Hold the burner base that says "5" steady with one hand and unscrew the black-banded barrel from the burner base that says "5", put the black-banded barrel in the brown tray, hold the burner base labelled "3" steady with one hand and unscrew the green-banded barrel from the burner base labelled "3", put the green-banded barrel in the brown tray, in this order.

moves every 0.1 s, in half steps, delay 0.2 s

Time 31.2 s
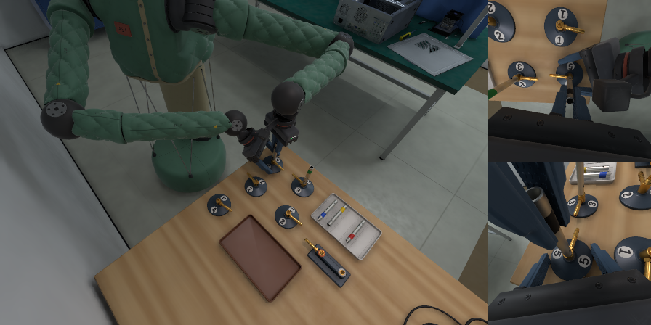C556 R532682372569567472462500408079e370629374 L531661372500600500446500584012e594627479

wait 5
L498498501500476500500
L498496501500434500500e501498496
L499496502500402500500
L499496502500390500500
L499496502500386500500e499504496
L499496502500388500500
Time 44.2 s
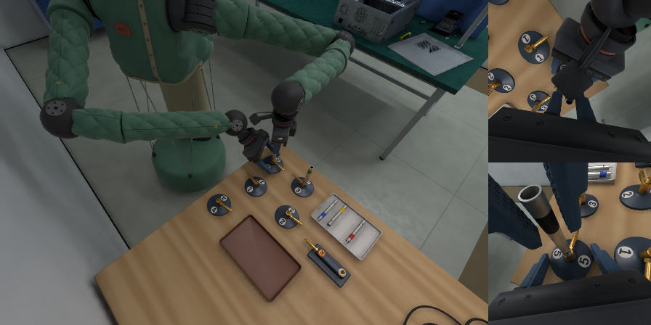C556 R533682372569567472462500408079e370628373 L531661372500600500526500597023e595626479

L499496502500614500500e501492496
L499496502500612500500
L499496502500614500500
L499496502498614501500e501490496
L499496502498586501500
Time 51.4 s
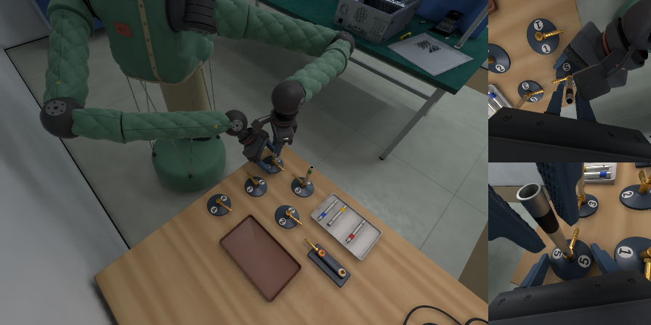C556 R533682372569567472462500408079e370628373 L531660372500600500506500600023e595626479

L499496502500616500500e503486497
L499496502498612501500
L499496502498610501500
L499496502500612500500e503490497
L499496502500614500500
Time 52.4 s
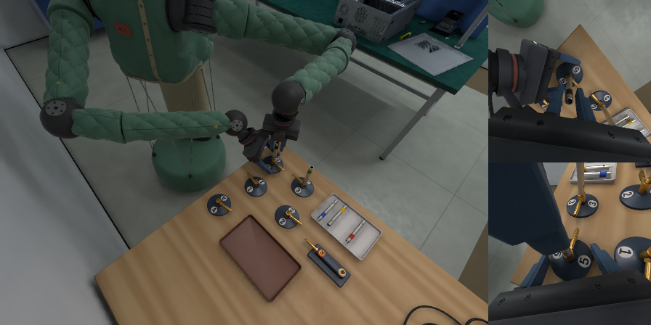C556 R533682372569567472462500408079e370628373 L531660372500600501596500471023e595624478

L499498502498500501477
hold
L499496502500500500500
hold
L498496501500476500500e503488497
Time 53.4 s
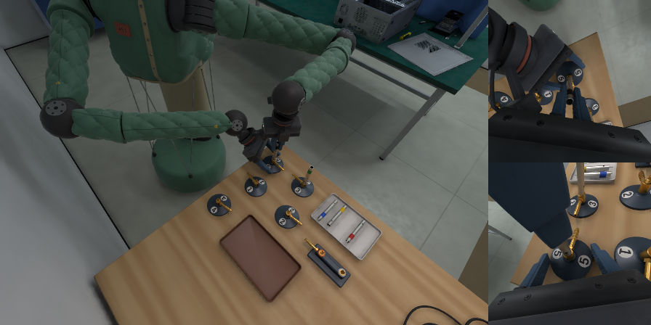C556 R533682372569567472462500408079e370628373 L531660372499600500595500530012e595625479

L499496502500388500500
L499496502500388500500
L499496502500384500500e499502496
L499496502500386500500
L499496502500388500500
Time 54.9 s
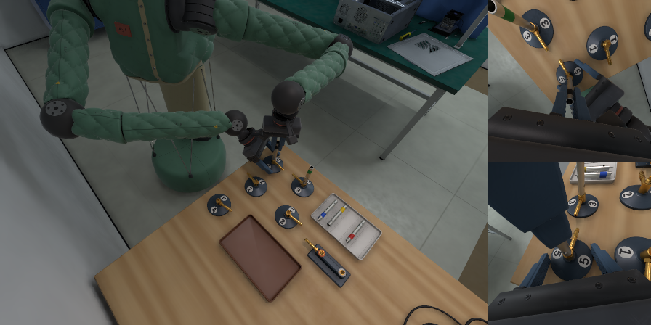C556 R533682372569567472462500408079e370628373 L531660372500600500401500483012e594629478

L499494502500388500500e501498496
L499494502500388500500
L499494502500386500500
L499494502500386500500
L499494502500388500500e498502494
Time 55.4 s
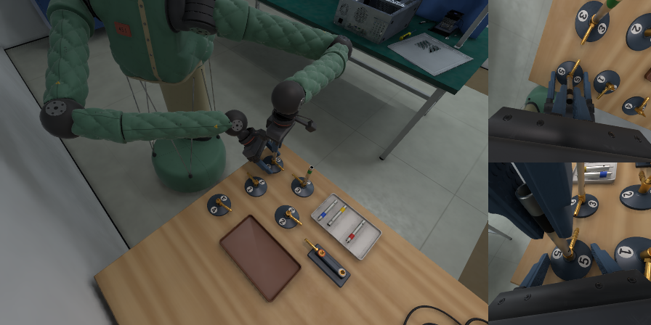C556 R533682372569567472462500408079e370628373 L531660372500600500453500412012e594630478

L499494502500386500500
L499494502500390500500
L499494502500412500500
L499494502500454500500
hold
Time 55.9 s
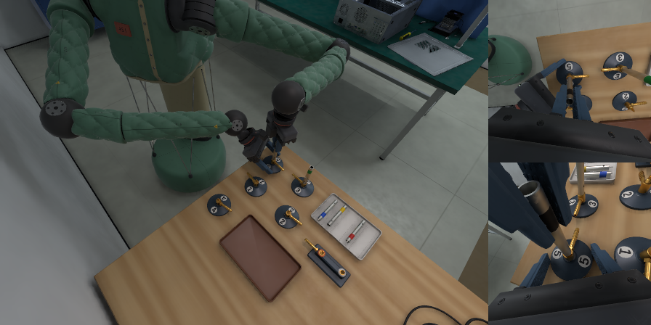C556 R533682372569567472462500408079e370628373 L531660372500600500547500412012e593633478

hold
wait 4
L499492502
Le503486495
hold
hold
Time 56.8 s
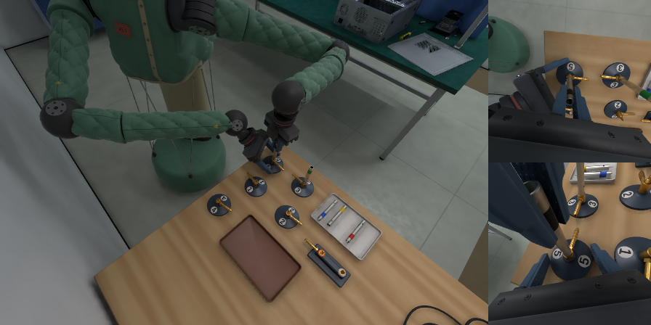C556 R533682372569567472462500408079e370628373 L531660372500600500557500418012e593634478

L497492503500500500511
hold
hold
L499494502
L499498502500506500500
L501498502500544500500
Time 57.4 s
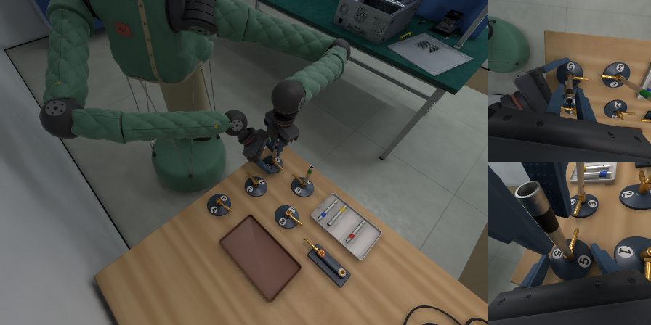C556 R532682372569567472462500408079e370628373 L531659372500600500557500418023e593633478

L499496502500584500500
L499496502500606500500e503486497
L498496501500614500500
L498496501500616500500
L499498502500614500500e503488497
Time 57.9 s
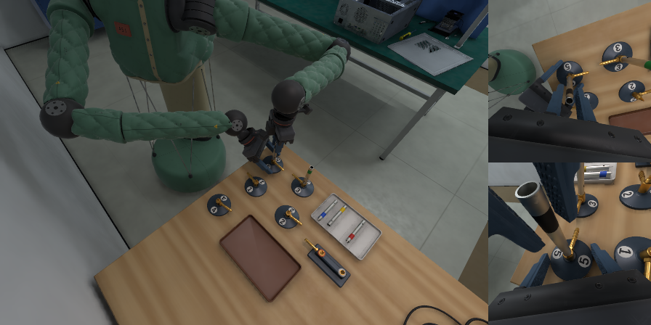C556 R532682372569567472462500408079e370628373 L531659372500600500512500401023e593632478

L499498502500612500500
L499496502500612500500
L499494502498614501500e502488499
L499496502498612501500
L499498502500612500500
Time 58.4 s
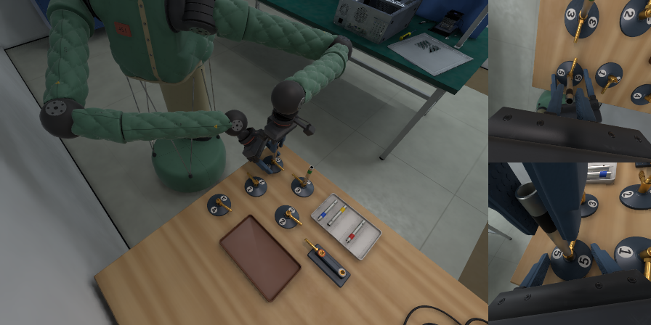C556 R532682372569567472462500408079e370628373 L531659372500600500416500445023e594629478

L499496502500612500500e503486497
L499496502500612500500
L497496503500612500500
L499496502500612500500
L499496502500614500500e504488499
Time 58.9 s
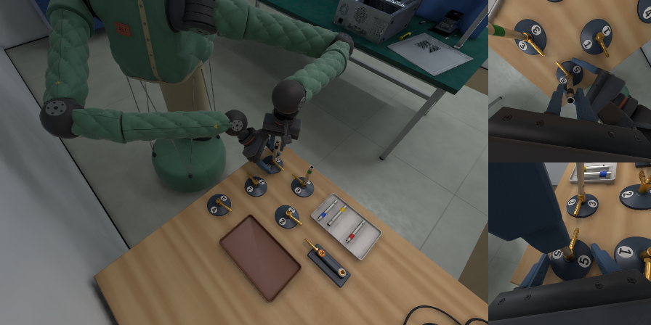C556 R532682372569567472462500408079e370628373 L531659372500600500405500532023e594627478

L499496502498612501500
L497496503498614501500
L499498502500612500500e503488497
L499498502499612498500
L498496501500614500500
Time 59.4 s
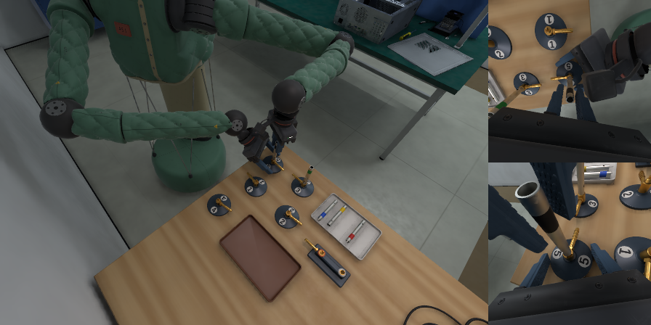C556 R532682372569567472462500408079e370628373 L531659372499600500476500597023e594627479

L498494501498614501500e501492498
L499496502500614500500
L499498504500614500500
L499498502500612500500e501494496
L499496502498614501500
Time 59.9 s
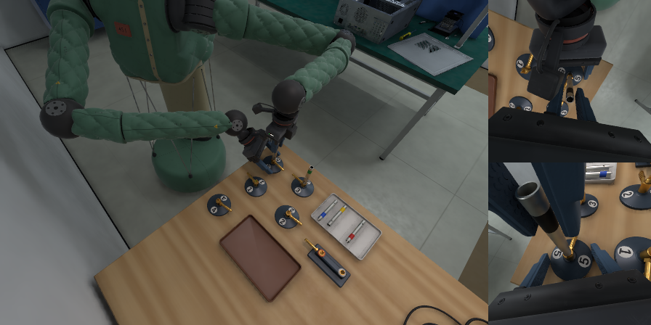C556 R532682372569567472462500408079e370628373 L531659372500600500576500565023e595625478

L499496502498612501500e501488498
L499496502500604500500
L499496502500566500500
L498496501500528500500
hold
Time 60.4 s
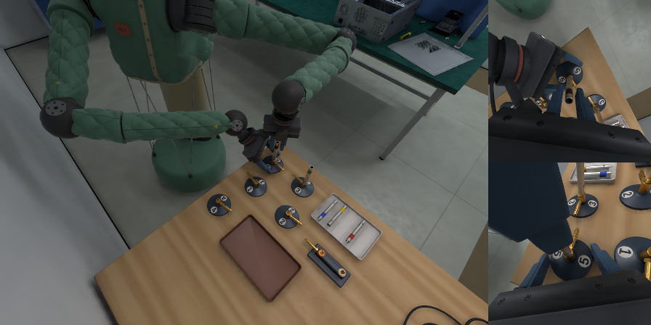C556 R532682372569567472462500408079e370628373 L531659372500600500597500476023e595623478

L499496502
hold
hold
hold
L499498502
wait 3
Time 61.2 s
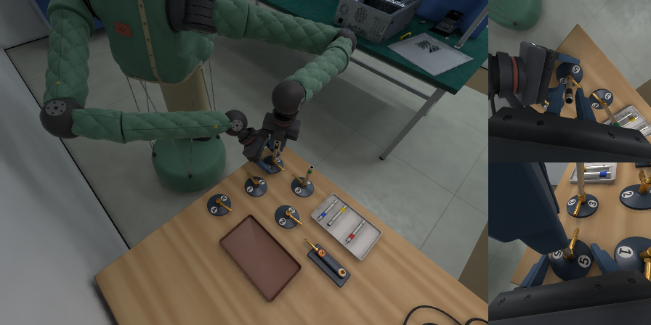C556 R532682372569567472462500408079e370628373 L531660372500600500596500471023e595623478

L497496503500500500477
hold
L499496502
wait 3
L499496502500476500500
L499496502500434500500e502496499
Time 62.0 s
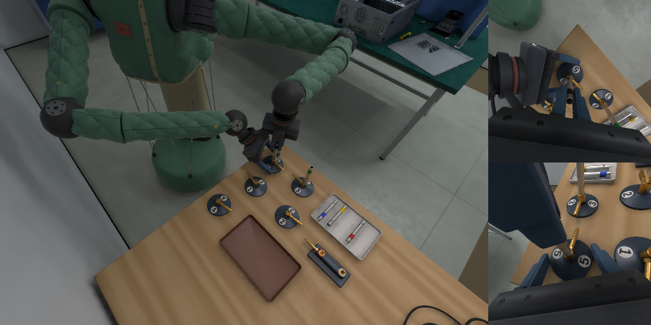C556 R533682372568567472462500408079e370628373 L531660372500600501596500471012e595623478

L499496502500402500500
L499496502500392500500
L499496502499386498500
L499496502499388498500e501498498
L499496502500388500500
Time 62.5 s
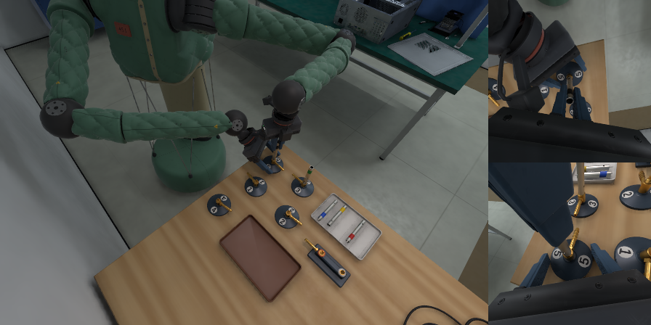C556 R533682372569567472462500408079e370628373 L531660372499600500588500548012e595625479

L499496502500386500500
L499496502500388500500e499502496
L499496502500388500500
L499496502500388500500
L499496502502386499500e500502494
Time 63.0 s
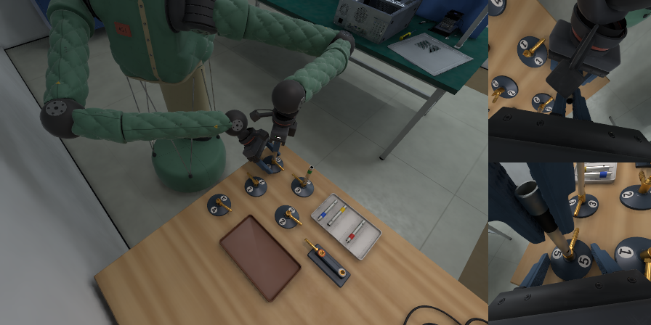C556 R533682372569567472462500408079e370628373 L531660372499600500518500598012e595626479

L499496502502386499500
L499496502499388498500
L499496502500388500500e498502494
L499496502502388499500
L499496502502388499500
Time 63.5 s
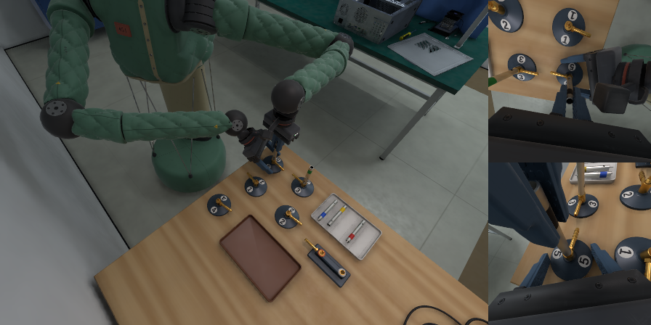C556 R533682372569567472462500408079e370628373 L531660372500600499420500560012e594628479

L499496504500390500500e499502496
L499496504500388500500
L499496504502386499500
L499496502502386499500e500500494
L499496502502388499500
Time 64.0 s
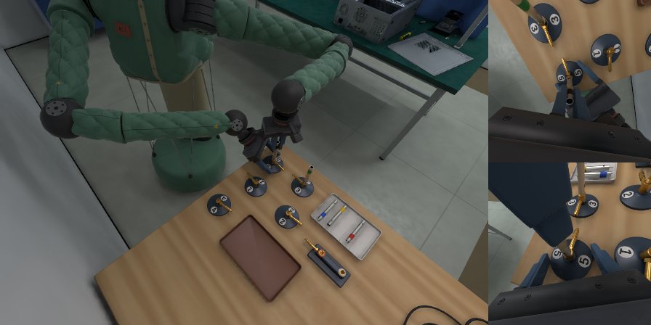C556 R533682372569567472462500408079e370628373 L531659372500600500406500466012e594630478

L499496502500388500500
L499496502500390500500e498506494
L499496502500386500500
L499496502500386500500e499502496
L499496502500386500500
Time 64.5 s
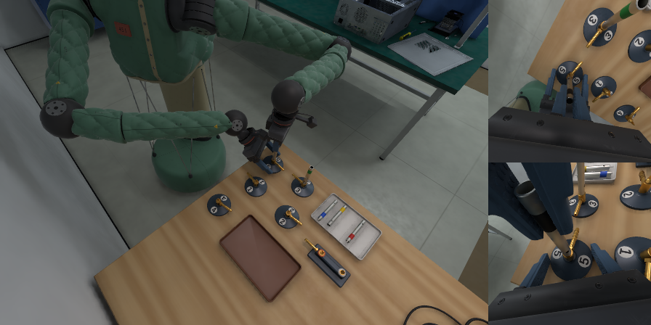C556 R533682372569567472462500408079e370628373 L531659372500600500467500406012e593631478

L499496502500386500500e498502494
L499494502500412500500
L499492502500454500500
L499492502
hold
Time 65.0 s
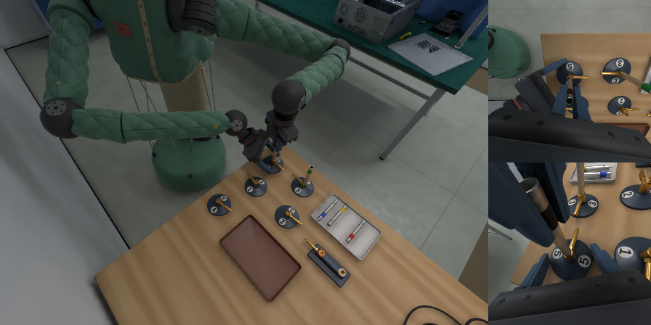C556 R533682372569567472462500408079e370628373 L531659372500600500554500416012e593633477

hold
L499496502500500500513
hold
hold
hold
hold
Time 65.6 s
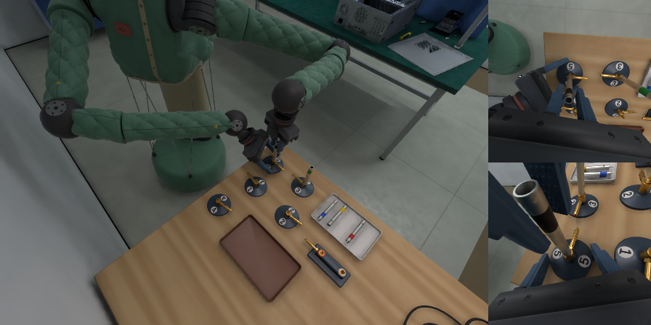C556 R533682372569567472462500408079e370628373 L531659372500600500555500416025e593633477

L497498503495500506500
L497498503490500514500
L499500502484500524500
L498502501481500529500e479562554
L496504501478500532500
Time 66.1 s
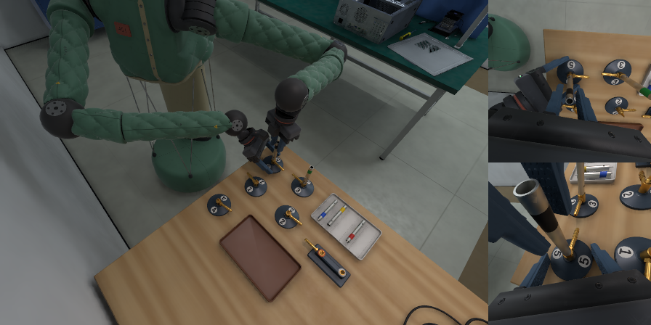C556 R533682372569567472462500408079e370628373 L531659372491599494555500416025e591640483

L496502501479500534500
L499502502479502534500
L499502502479502534500
L499500502479500534500
L499498502478500532500
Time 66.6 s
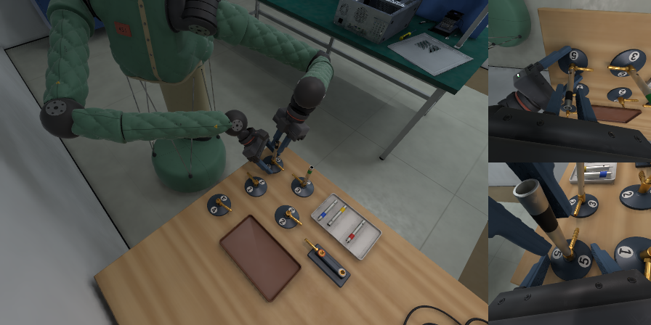C556 R533682372569567472462500408079e370628373 L531661372463590477554500416025e582659497

L499498502481500527500
L499498502487500519500
L498498501493500511500
hold
hold
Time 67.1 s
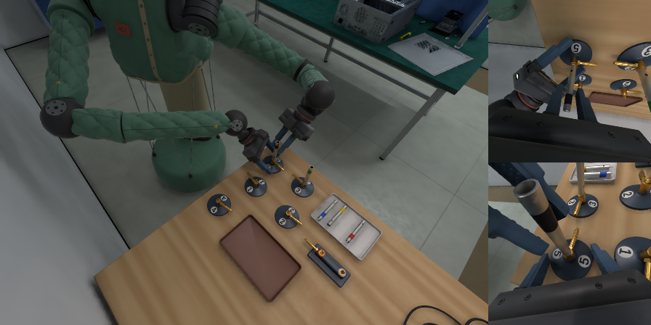C556 R532682372569567472462500408079e370628373 L531661372447577465554500416025e573672504

hold
L499496502500500500475
hold
hold
L499496502
hold
